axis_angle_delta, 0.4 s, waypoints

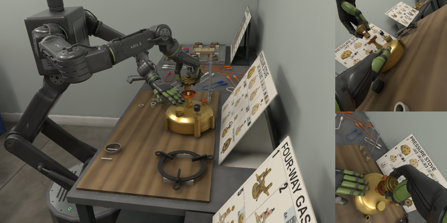R 556 -285 190, 0 0 -100, 95 32 0, 33, tips 15 22 123, 24 72 125, 6 67 124, -10 43 56, -22 42 51. L 467 -181 26, 24 -33 -91, -52 75 -40, 31, tips 55 -104 74, 27 -144 96, 4 -156 99, -18 -145 96, -40 -123 85. Base. Camera 492 -1297 601, -2 89 -46, 100 -1 -5

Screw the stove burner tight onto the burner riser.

right position: 0.1 -0.1 -0.1; rotation: -0.63 -0.78 -0.01 3.2; gripper: 1.8; thumb: 0.1 1.2 -0.2; index: -0.1 -0.8 -0.1; middle: 0.0 -0.6 -0.2; ring: 0.0 0.0 0.0; little: 0.0 0.0 0.0
left position: -0.3 0.5 -1.5; rotation: 0.76 0.64 0.08 3.8; gripper: 1.5; thumb: 0.0 0.0 0.0; index: 0.1 0.9 0.9; middle: 0.1 1.5 1.5; ring: 0.1 0.9 1.0; little: 0.0 0.0 0.0
base: 0.0 0.0 0.0
